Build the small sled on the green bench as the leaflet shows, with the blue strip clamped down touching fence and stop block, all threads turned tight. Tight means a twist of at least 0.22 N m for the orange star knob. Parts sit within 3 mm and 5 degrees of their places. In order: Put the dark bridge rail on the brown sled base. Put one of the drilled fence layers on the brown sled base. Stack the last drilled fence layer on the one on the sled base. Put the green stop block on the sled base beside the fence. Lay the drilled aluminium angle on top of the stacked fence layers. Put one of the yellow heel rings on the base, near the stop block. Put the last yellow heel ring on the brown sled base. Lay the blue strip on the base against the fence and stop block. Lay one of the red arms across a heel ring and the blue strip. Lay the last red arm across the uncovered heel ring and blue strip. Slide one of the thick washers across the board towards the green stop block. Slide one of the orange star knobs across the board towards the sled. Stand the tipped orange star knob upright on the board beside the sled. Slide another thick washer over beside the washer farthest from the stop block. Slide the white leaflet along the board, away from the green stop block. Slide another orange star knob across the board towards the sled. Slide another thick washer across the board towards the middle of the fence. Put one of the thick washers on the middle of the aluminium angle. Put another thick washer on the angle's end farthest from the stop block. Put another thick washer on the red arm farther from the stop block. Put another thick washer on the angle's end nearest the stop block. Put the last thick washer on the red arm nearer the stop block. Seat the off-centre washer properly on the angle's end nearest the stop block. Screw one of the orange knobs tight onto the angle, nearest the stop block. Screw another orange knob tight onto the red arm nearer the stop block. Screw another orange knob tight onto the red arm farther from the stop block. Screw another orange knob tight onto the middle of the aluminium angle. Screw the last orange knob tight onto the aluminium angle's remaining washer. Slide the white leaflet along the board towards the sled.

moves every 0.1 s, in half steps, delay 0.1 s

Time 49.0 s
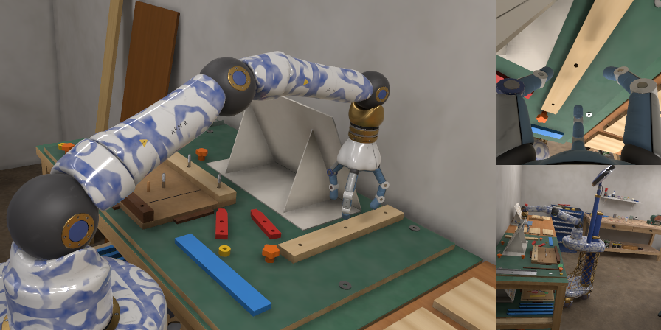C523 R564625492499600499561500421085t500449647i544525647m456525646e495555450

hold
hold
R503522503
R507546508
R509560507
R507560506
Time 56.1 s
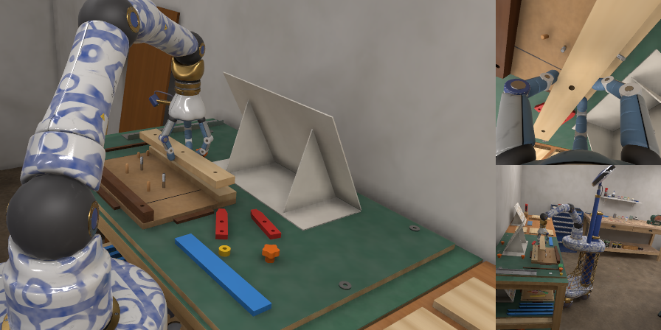C523 R469619533500600499579500561048t500459647i520519643m480519643e446534458

hold
B500506500
B500517500
B500528500
B500533501
B500531501
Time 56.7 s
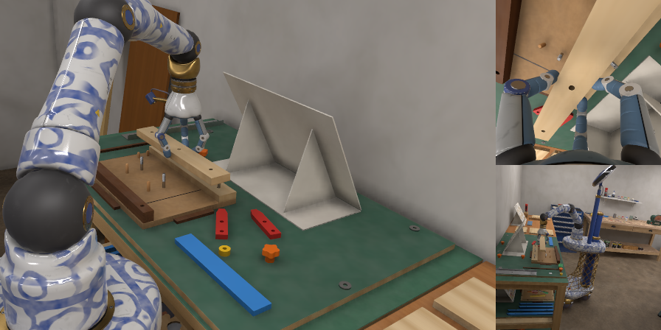C523 R465619538500600500579500561048t500459647i520519643m480519643e441534463

B500525500
B500515500
hold
hold
hold
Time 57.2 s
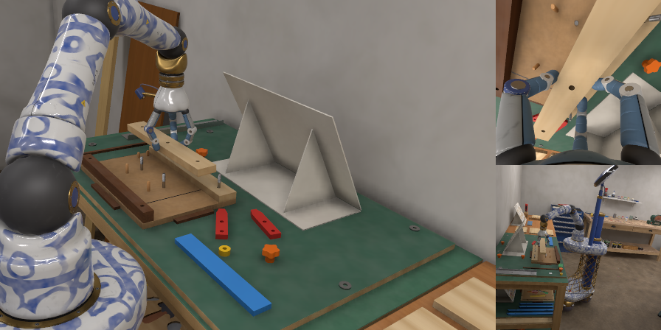C523 R458619547501600499579500561048t500459647i520519643m480519643e435534472

hold
hold
hold
R500510500
R503520501
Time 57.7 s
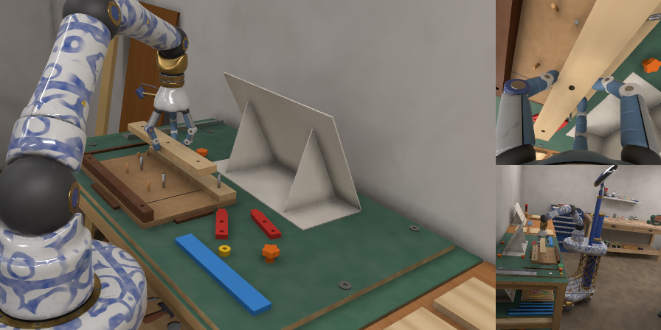C523 R458619547500600500579500561048t500459647i520519643m480519643e435534472

R503522501
R503518501500502500500
hold
hold
R499498498
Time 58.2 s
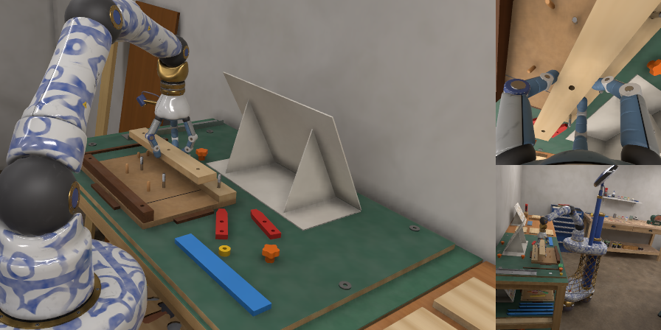C523 R459624547500600499580500560048t500459647i520519643m480519643e435536473

hold
hold
hold
hold
R515498512501500502500
R532500522
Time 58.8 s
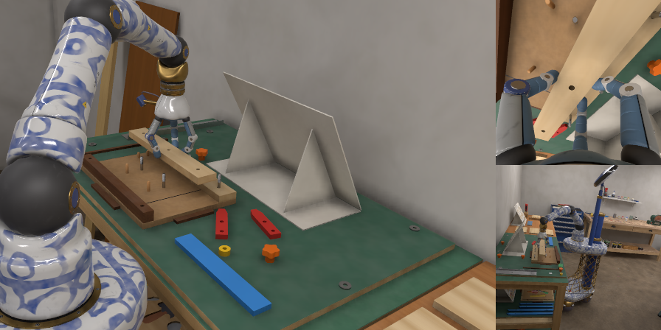C523 R459624547500600499580500560048t500459647i520519643m480519643e435536473

R546504532499500503500
R550504537
R543504531501500502500
R529502521
R514500510501500502500
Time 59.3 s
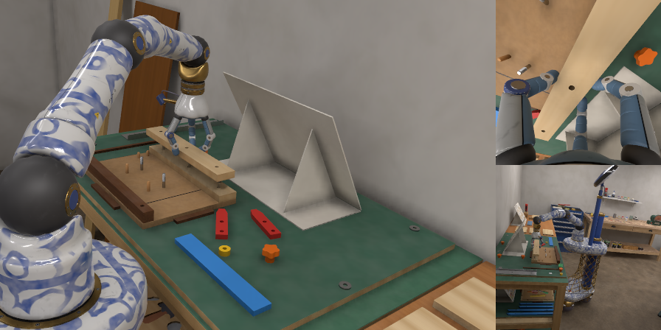C523 R470625555498600499580502560048t500459647i520519643m480519643e444548480

hold
R501498502
hold
hold
hold
R499502498
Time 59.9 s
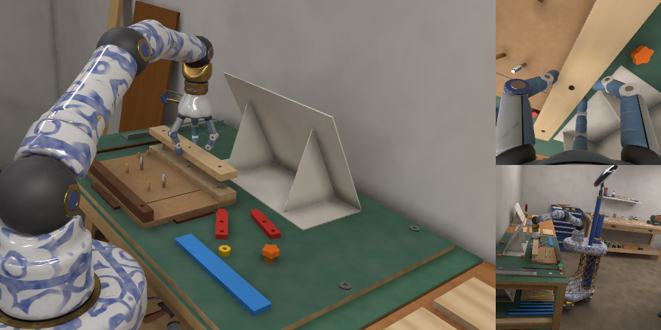C523 R471625556498600499580503560048t500459647i520519643m480519643e446551481

R499506498
R500508500
R500510500
R500510500
R499508498
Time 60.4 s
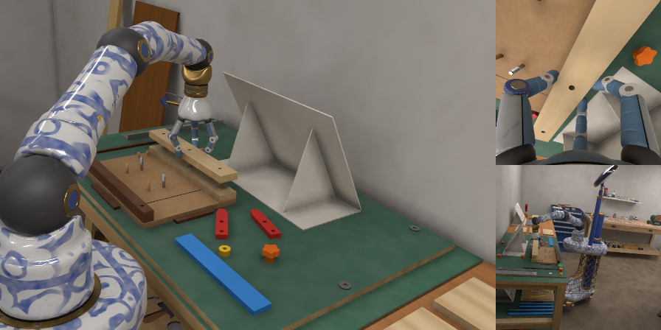C523 R471627556498600499580502560048t500459647i520519643m481519643e446551481

R499508498
R500508500
R500510500
R500508500
R499508498
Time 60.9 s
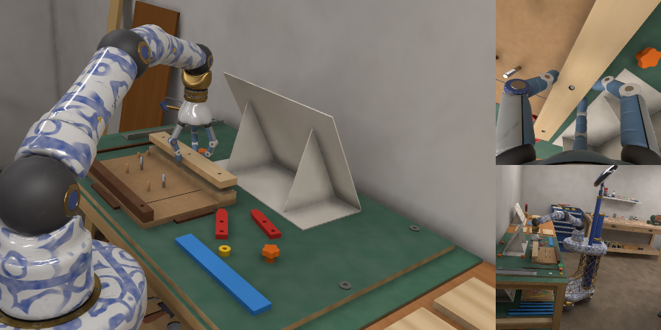C523 R471630556498600499580503560048t500459647i520519643m481519643e446552482

R499508498
R500508500
R500508500
R500510500
R499510498
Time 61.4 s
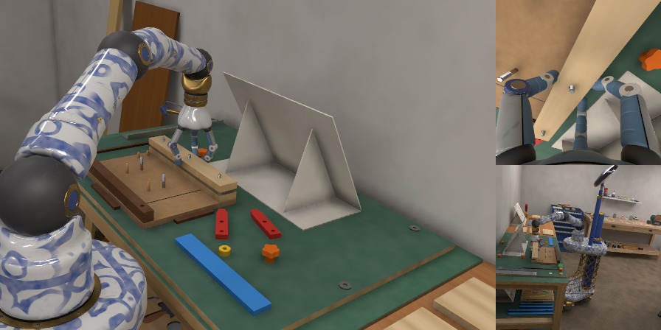C523 R471633556498600499580503560048t500459647i520519643m481520643e446553482

R499508498
R499506498
R500504500
hold
hold
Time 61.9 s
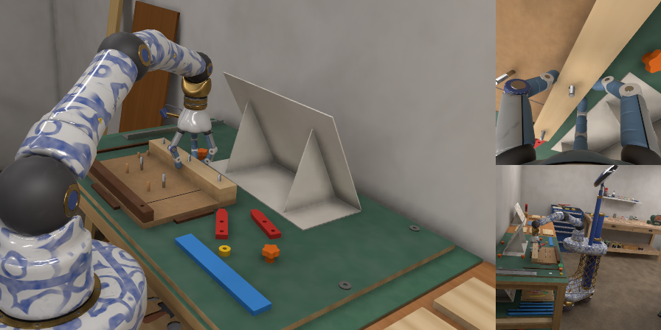C523 R471635556497600499580503560048t500459647i520519643m481520643e446553482

R500498500
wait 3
R500500500t500519495i493489496m507489496
Rt500508499i497495499m503495499
Rt500499500i501500500m499500500
Rt500499500i501500500m499500500
Rt500499500i502501500m498501500
Rt500498500i502501500m498501500
Rt500496500i505502501m495502501
Rt500490499i518506502m482506502
Rt500493499i518503502m481503502
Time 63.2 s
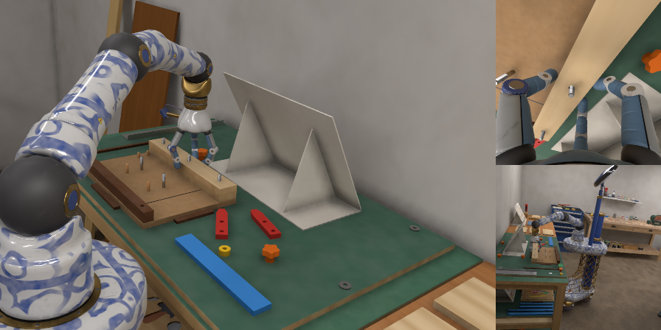C523 R471635556497600499580503560055t500455647i522522644m478522644e446554482

Rt500498500i514502502m485502502
Rt500503500i507499501m493499501
hold
Rt500502500
hold
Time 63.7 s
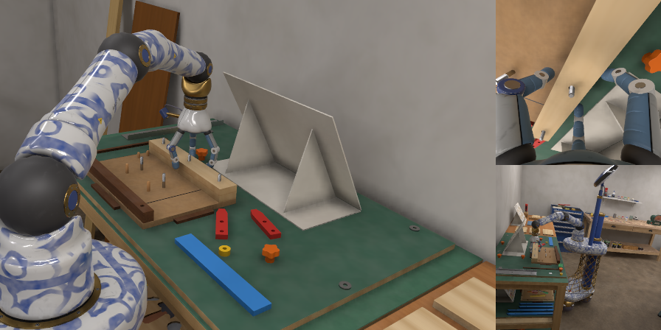C523 R471635556498600499580503560079t500452647i540523646m459524646e446554482

Rt500501500
Rt500502500i499499500m501499500
R500482500t500507500i494496500m506496500
R499458498t500512500i490494500m510494500
R498432488502498499500t500502500i498499500m502498500
R495414474502494499500t500507499i491495498m509494498
R490430444500476500500t500503500i497499500m502498500
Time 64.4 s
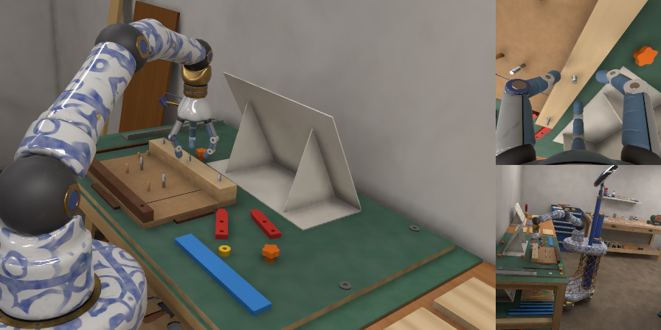C523 R471624555498600500579502561064t500460647i534520647m466520647e445549480

R485462414499452498500t500504499i495497499m505498499
R480486394499440498500t500510498i488493497m512494497
R480498388497440499500t500500501i500500501m500500501
R480504386498442501500t500505499i494496499m506496499
R480506386498442501500t500497501i506503502m495503502
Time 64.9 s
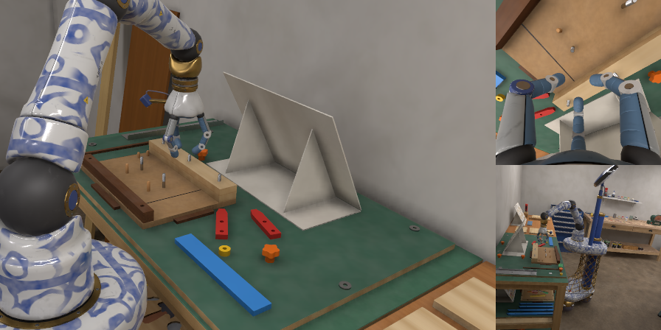C523 R467617531499600501544500590046t500467646i526515645m474515645e441525462

R479504384497442499500
R482504385497442499500t500497501
R482506385497442499500
R480506388497442499500
R478504389497442499500m499500500
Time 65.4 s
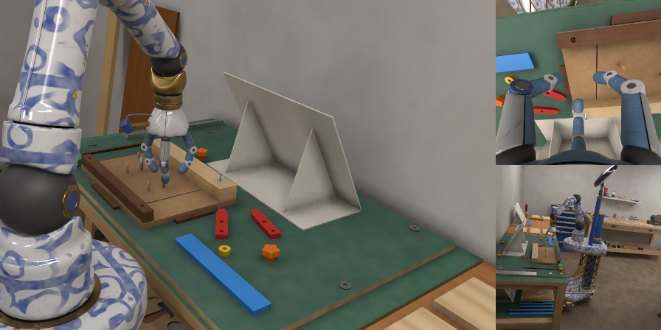C523 R462619500500600501493499600053t500465646i530517646m471517646e439510439

R482504392497444499500
R485504412497454499500
R489504436497468499500
R494502466498482501500
R500500487
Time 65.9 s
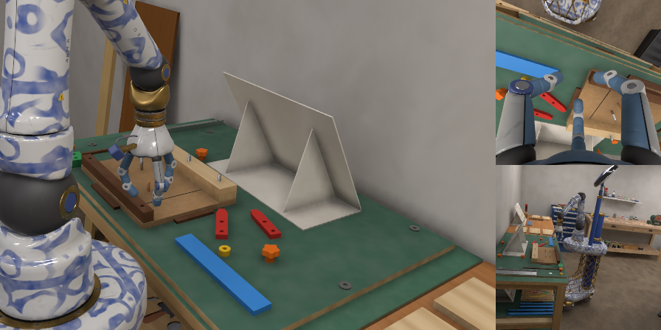C523 R458619477501600501454499589054t500465646i530517646m470517647e436504419

R501500497
hold
hold
B500502500
B500506500
B500511500
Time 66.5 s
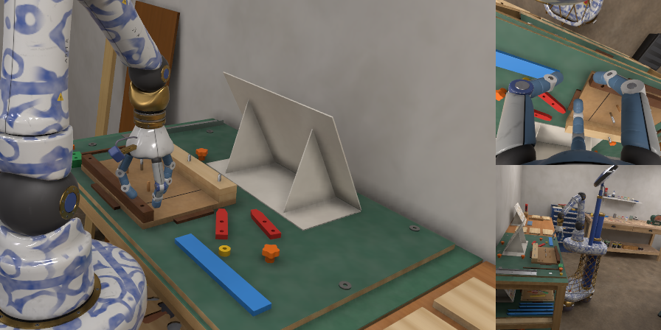C523 R458619477500600501453499588054t500465646i530517646m470517647e436504418

B500517500
B500522500
B500526500
B500530500
B500535500
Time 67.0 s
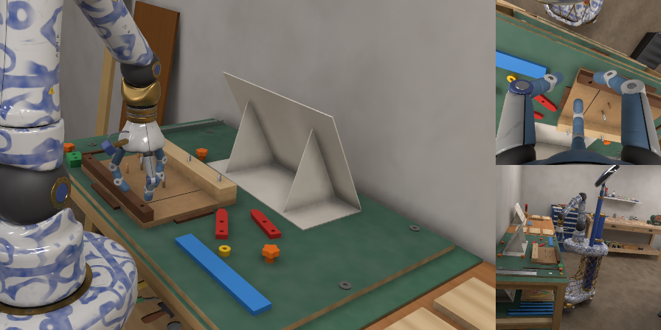C523 R452619484500600501453499588054t500465646i530517646m470517647e430504426

B500539500
B500543500
B500546500
B500548501
B500550501
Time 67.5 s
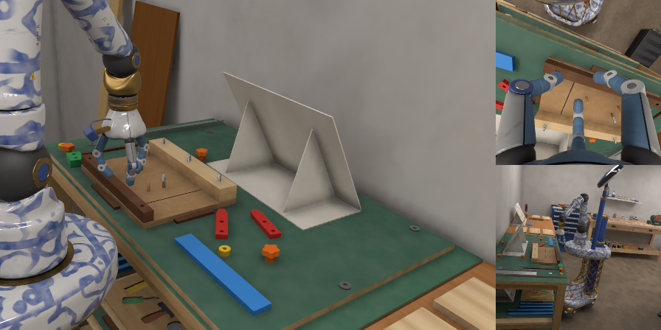C523 R439619501500600501453499588054t500465646i530517646m470517647e417504443

B500551500
B500552500
B500554500
B500553500
B501552500
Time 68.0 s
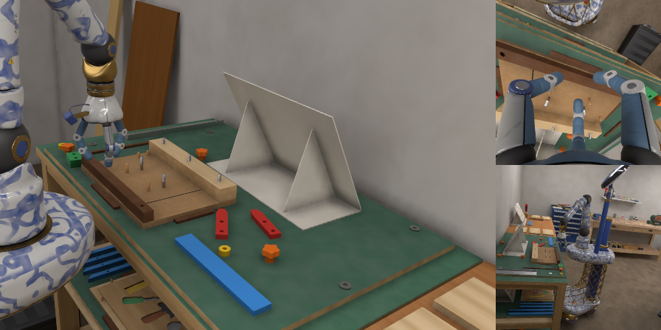C523 R422619523500600501452499588054t500465646i530517646m470517647e400504465

B501551500
B500549500
B500547501
B500544501
B500541500
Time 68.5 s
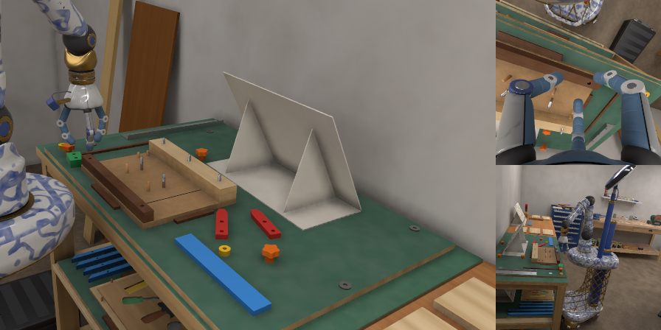C523 R405619545500600501452499588054t500465646i530517646m470517647e383504486

B500537500
B500534500
B500529500
B500525500
B500520500
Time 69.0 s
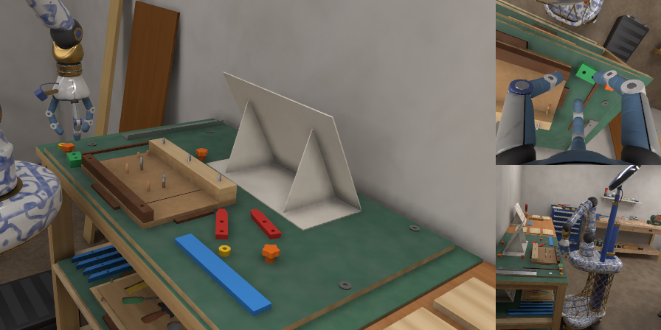C523 R393620560500600501452499588054t500465646i530517646m470517647e371504501

B500514500
B500509500
hold
hold
hold
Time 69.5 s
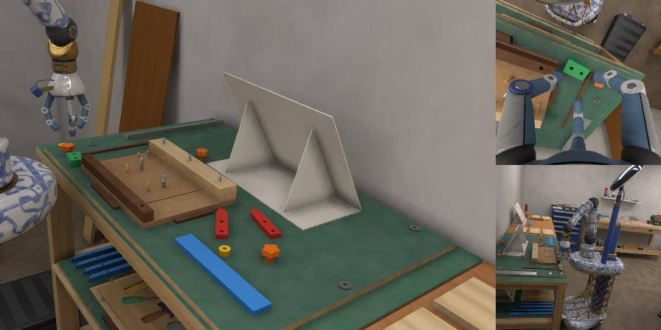C523 R389620565500600501452499588054t500465646i530517646m470517647e367504507

hold
hold
R499510498
R499522496
R499524498
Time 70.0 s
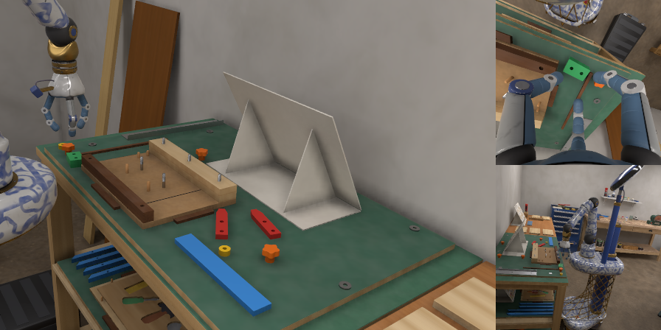C523 R389620565500600501452499588054t500465646i530517646m470517647e367504507

R499518498
R499510498498500501500
hold
hold
hold
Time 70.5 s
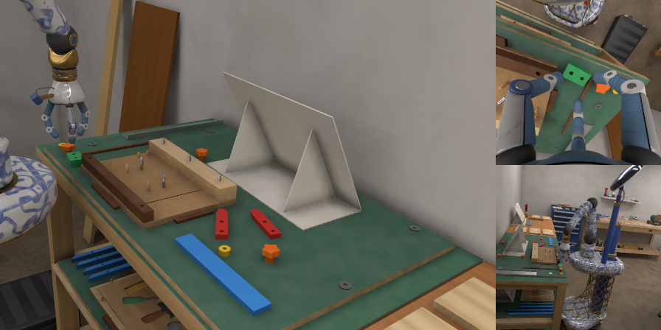C523 R389624565500600500452500588054t500465646i530517646m470517647e368504511

R506512498500508500500t500498500i502501500m498501500
R510528498500514500500
R513540500500518500500
R510544498502516499500
R506544498502510499500
